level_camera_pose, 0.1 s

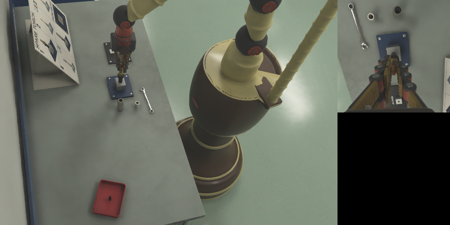R -13 1273 1013, 0 100 0, -98 0 -19, 9. Base. Camera 1432, 12 84 53, 99 -14 0
R497818503500600500402500481009 B500500500

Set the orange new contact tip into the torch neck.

R496818503500600500406500533000
